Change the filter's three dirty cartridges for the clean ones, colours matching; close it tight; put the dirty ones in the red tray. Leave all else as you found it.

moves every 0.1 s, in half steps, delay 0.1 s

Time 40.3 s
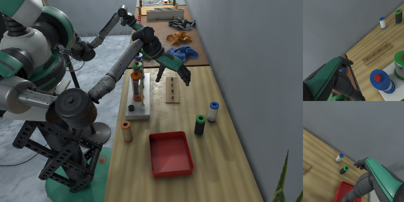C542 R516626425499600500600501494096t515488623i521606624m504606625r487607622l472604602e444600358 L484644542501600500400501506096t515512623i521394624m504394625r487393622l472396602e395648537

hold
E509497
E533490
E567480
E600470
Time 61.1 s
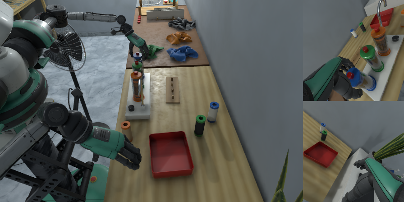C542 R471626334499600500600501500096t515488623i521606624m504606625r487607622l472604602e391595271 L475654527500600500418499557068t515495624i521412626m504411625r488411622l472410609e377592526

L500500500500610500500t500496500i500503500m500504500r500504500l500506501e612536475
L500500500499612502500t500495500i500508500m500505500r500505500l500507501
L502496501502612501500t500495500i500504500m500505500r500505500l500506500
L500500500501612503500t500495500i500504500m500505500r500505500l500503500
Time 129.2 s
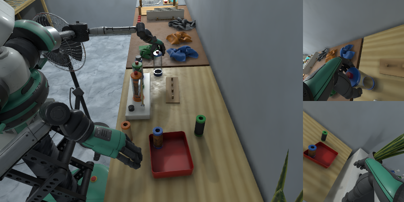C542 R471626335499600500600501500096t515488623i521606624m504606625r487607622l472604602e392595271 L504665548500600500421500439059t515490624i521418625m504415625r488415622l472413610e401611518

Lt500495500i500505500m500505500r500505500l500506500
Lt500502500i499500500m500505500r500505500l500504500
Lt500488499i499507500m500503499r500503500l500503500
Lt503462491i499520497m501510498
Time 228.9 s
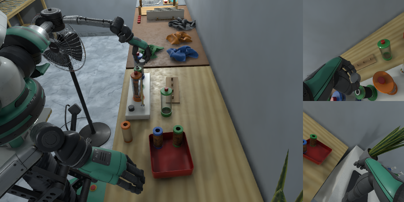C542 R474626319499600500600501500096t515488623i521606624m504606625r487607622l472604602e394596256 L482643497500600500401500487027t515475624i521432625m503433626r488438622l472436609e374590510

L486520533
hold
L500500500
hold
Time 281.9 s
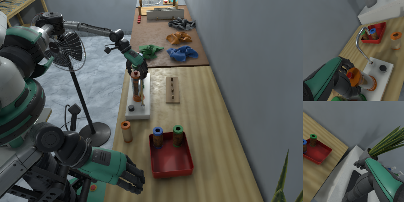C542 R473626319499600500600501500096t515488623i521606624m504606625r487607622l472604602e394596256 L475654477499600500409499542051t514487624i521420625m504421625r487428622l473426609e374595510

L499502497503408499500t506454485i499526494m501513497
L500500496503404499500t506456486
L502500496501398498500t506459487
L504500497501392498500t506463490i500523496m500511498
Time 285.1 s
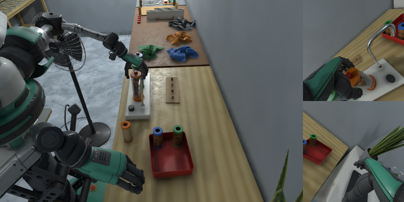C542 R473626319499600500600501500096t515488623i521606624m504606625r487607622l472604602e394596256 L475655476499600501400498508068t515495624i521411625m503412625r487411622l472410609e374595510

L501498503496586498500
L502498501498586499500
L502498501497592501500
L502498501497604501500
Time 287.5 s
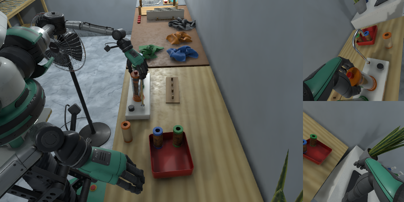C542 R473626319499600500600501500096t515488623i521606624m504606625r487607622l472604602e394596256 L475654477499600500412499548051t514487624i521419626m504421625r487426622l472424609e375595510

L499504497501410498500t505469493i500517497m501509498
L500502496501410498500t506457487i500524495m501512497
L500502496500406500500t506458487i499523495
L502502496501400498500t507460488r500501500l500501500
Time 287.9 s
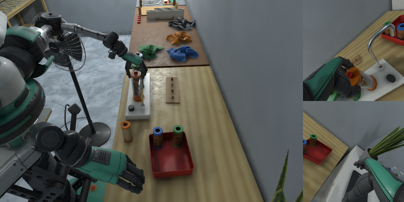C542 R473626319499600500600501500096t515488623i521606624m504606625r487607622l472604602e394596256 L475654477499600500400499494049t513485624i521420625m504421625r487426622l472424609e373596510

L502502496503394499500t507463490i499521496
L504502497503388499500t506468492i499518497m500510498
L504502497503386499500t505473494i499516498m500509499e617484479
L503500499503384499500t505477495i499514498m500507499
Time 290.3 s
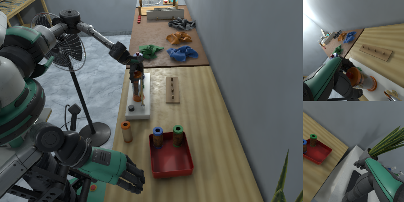C542 R474626319499600500600501500096t515488623i521606624m504606625r487607622l472604602e394596256 L475655476499600500437500422069t515495625i521411626m504411626r487411621l473411609e392593508

L498500499498612499500
L498500499498606499500
L499500502498600499500e437510501
L501500503496594500500
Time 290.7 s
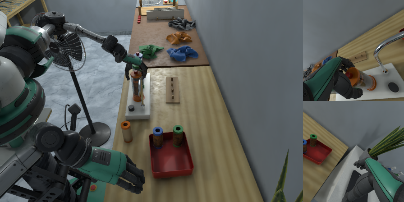C542 R473626319499600500600501500096t515488623i521606624m504606625r487607622l472604602e394596256 L475655476499600501402499480068t515495625i521411626m504411626r487411621l473411609e378595510

L501500503496590500500
L504496502496586498500
L502498501498586499500
L502498501498588499500
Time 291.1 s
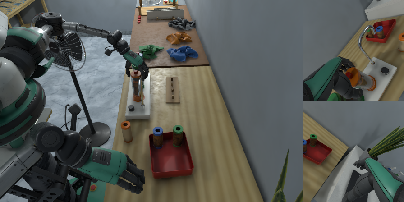C542 R474626319499600500600501500096t515488623i521606624m504606625r487607622l472604602e394596256 L475655476499600501410499544068t515495625i521411626m504411626r487411621l473411609e374595510

L502498501497596501500
L502500501497606501500t500499500m500502500r500502500l500499500
Re501500498 L500500500498614499500t500496500i500505500m500505500r500505500l500503500e594484485
L500498500498614499500i500510500r500506500
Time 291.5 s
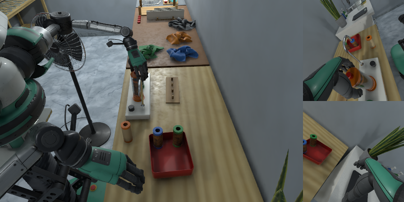C542 R474626319499600500600501500096t515488623i521606624m504606625r487607622l472604602e394596256 L475655476500600500462500592068t515494625i521411626m504412626r487412621l473411609e385594510

L502494501500614500500t500496500m500505500r500505500l500504500
L500500500499612502500t500496500i500504500m500505500r500505500l500504500
L500500500499578502500t500496500i500499500
Lt500496500
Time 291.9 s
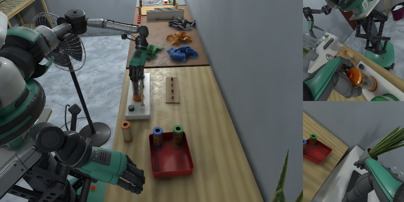C542 R474626319499600500600501500096t515488623i521606624m504606625r487607622l472604602e394596256 L475654476501600499540501592056t515490625i521419626m504419626r487419621l473417609e406592504

L499500502502506501500t500487499i500507499m500503499r500505500l500505500
Lt501469494i500518497m500508498
Lt504450482i499529493m500514496
L498500499502496501500t507441472i499535490m500518495
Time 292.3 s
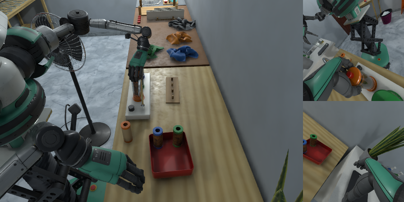C542 R474626319499600500600501500096t515488623i521606624m504606625r487607622l472604602e394596256 L475654477500600500546500589051t515486624i521420625m504420625r487424621l473422610e410592502

L498500499502464501500t507444475i499533491
L497500496501420498500t507446476i499535490m501520495r500504500l500504500e431498531
L497500496501392498500t505453481i499531492m501517496
L497500496500384500500t504459486i499526494m501514497
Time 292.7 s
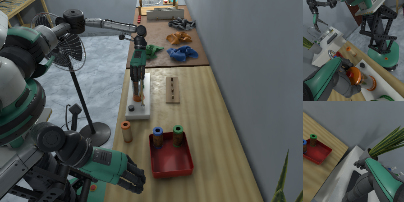C542 R474626319499600500600501500096t515488623i521606624m504606625r487607622l472604602e394596256 L475654477500600501510499600049t515485624i521420625m503421625r487426621l473424610e403592505

L499502497500384500500t503467491i499522496m501512498
L500502496501386498500t503475495i499517498m501509499
L500502496501394498500t502484498i499513499m501507499
L499502497501404498500t502490499i499509499m501505499
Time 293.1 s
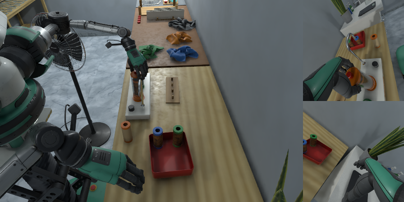C542 R473626319499600500600501500096t515488623i521606624m504606625r487607622l472604602e394596256 L475654477499600500427499569051t514487624i521421625m503421625r487428621l473426610e379595510

L499502497500408500500t503492499i500506499m501504499
L499502497502410501500t503489499i500507499
L499502497503412499500t504480497i500511499m501506499
L499502497501408498500t505466492i499519497m501511498
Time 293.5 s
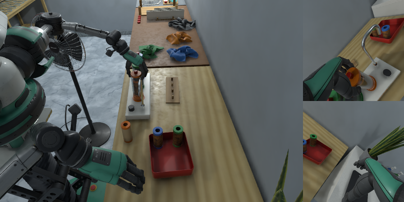C542 R474626319499600500600501500096t515488623i521606624m504606625r487607622l472604602e394596256 L475654477499600500402499519052t514488624i521421625m504421625r487428621l473426610e373595510

L499502497501404498500t507452484i499527494m501515497
L501500498501398498500
L501500498502392501500t506456486
Re501500498 L503500499502386501500t506460488i498525495m500515497e607486485
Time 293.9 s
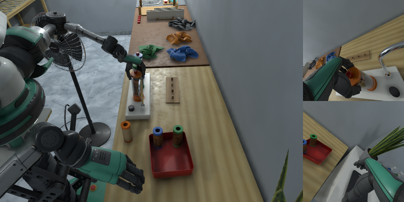C542 R473626319499600500600501500096t515488623i521606624m504606625r487607622l472604602e394596256 L475654477500600499413500450050t515485624i522420625m504421625r487428621l473426610e379595510

L503502499503386499500t505467491i498521496m500512497
L502500501503386499500t505475495i498517497m501509498
L502500501502384501500t504481497i499513498m501507499
L502500501502384501500t503486498i499511499m501506499e593494456
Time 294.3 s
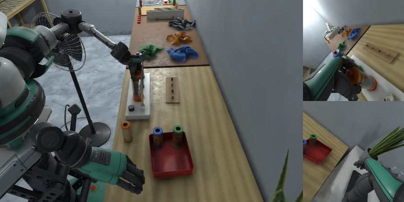C542 R473626319499600500600501500096t515488623i521606624m504606625r487607622l472604602e394596256 L475654476500600499477499403050t516486624i521420625m504421625r487428621l473426610e401592506

L503500499502386501500t502487498i499509499m501505499
L503500499503402499500t501492500i499506500m500503500
L503500499502442501500t500498500i500501500m500501500
Lt501500500i500499500m500499500r500499500l500499500
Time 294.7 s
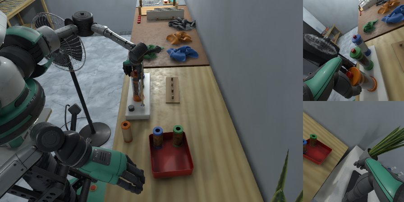C542 R474626319499600500600501500096t515488623i521606624m504606625r487607622l472604602e394596256 L475654476500600500549500413052t515487624i521420626m504420626r487428621l473426610e417592498

L500502500500496500500t501501500i500499500r500498500l500498500
Lt501502500i500499500m500499500r500497500l500497500
Lt501503500i500498500m500498500r500497500l500497500
Lt500508500i500493500m500493500r500489500l500489500
Li500491500m500491500r500486500l500487500
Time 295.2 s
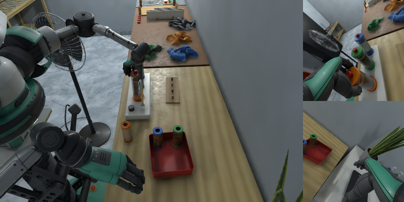C542 R474626319499600500600501500096t515488623i521606624m504606625r487607622l472604602e394596256 L475654476500600500552500415056t516489624i521417626m503418626r487425621l473423610e418593497

L500498500500502500500t499505500i500494500m500494500
L500498500500532500500t499501500i500499500m501499500
L500500500500576500500i500502500l500498500e464490525
L498500499498606499500t500499500
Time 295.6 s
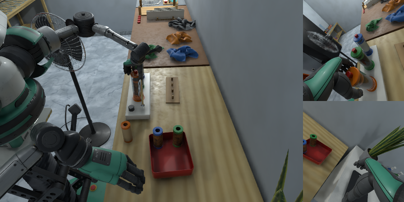C542 R474626319499600500600501500096t515488623i521606624m504606625r487607622l472604602e394596256 L475654476500600500538500407070t515496624i521410626m504411626r487412621l472410609e415592499

L497500501498614499500
L497498501498612499500t500499500
L498500499500612500500
L501500498500614500500
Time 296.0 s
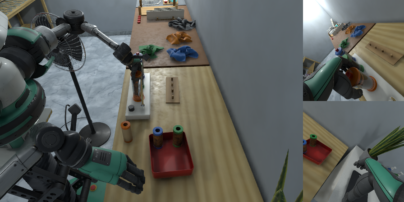C542 R474626319499600500600501500096t515488623i521606624m504606625r487607622l472604602e394596256 L475655476500600500467500405069t515495624i521411626m504412626r487412621l473411609e401592506

L500500500497614501500
L499498502497608501500
L499498502498602499500
L500500500498598499500
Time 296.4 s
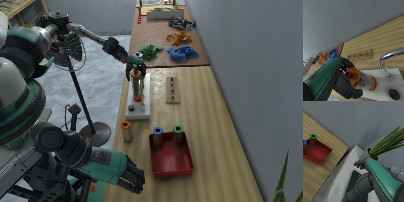C542 R474626319499600500600501500096t515488623i521606624m504606625r487607622l472604602e394596256 L475654476498600500409499459068t515495624i521411626m504412626r487412621l473411609e380595510

L501500503496592498500
L501500503496588500500
L501500503497586501500
L502498501498586499500
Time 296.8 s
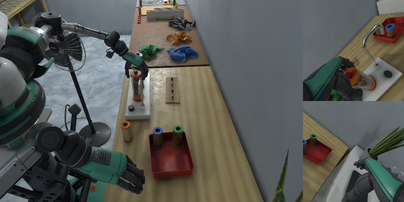C542 R474626319499600500600501500096t515488623i521606624m504606625r487607622l472604602e394596256 L475655476499600501404499527068t515495624i521411626m504412626r487412621l473411609e373595510

L502498501496590498500
L502500501497602501500
L502500501497610501500t500496500i500502500m500504500r500504500l500502500e587488491
L502498501497614501500t500495500i500508500m500505500r500505500l500503500
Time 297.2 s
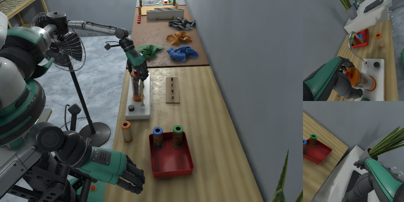C542 R473626319499600500600501500096t515488623i521606624m504606625r487607622l472604602e394596256 L475655477499600501441499581068t515495624i521412626m504412626r487412621l473411609e382595510

L502498501498614499500t500495500i500509500m500505500r500505500l500502500e603482475
L498502499500614500500t500495500i500504500m500505500r500505500l499499499
L502496501500600500500t500496500i500503500m500504500r500504500l499497498
L500498500501560503500t500498500i500502499m500501499r500505500l499498498
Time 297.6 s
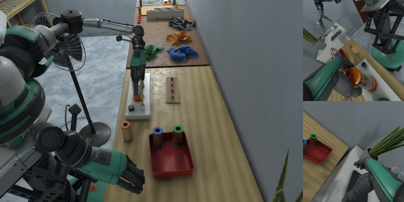C542 R474626319499600500600501500096t515488623i521606624m504606625r487607622l472604602e394596256 L475654476501600499520500598057t515490624i521419626m504417626r487417621l474417611e403592505

Lt501478497i500512498m500505498r500505500l499504498
Lt502462490i500520496m500509497
Lt505447479i499529493m500514497
Lt507444475i499533491m500515496
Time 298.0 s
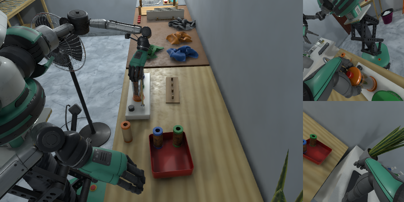C542 R474626319499600500600501500096t515488623i521606624m504606625r487607622l472604602e394596256 L475654476500600500544500590050t515486624i521420625m504421624r487423621l473421609e409592502

L498500499500488500500t507444475i499536490m500518496r500502500l500502500
L497500496503446499500t507449479i500533492m500517496r500504500l500504500
L497500496503406499500t505456484i499529493m500514497
L496502498500388500500t505463489i499524495m500511498
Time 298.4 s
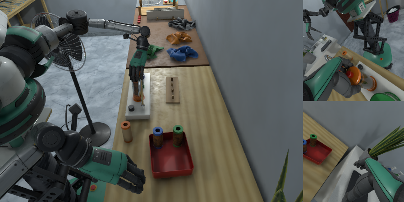C542 R474626319499600500600501500096t515488623i521606624m504606625r487607622l472604602e394596256 L475654477500600501521499598049t514485624i522420625m504421625r487426621l472424609e401592506

L496502498500386500500t504470493i499519497m500509499
L499502497503386499500t504479496i500515498m501507499
L499502497501388498500t503488498i500510499m501504499
L499502497501398498500t503491499i499508500m500503500e427512504
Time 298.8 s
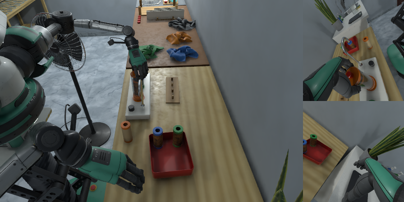C542 R473626319499600500600501500096t515488623i521606624m504606625r487607622l472604602e394596256 L475654477499600501452499587050t514486624i521420625m504421625r487427621l472425609e385594510

L499502497500406500500
L499502497500410500500t504482498i499512499m500505500
Re499498502 L499502497501412498500t505470494i500518497m500508499e480506499
L497502496503412499500t506457487i500525494m501511497
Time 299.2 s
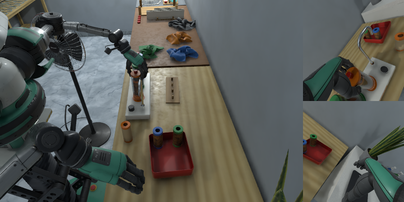C542 R474626319499600500600501500096t515488623i521606624m504606625r487607622l472604602e394596256 L475654477499600500404499528051t514487624i521420626m504422625r487427621l472425609e373596510

L499502497503406499500t506459487
L502502496501402498500t506462489i499524495m501512497r500501500l500501500
L502500496501396498500t506465491i498522496m500512498
L502500496500390500500t506468492i498520496m500511498
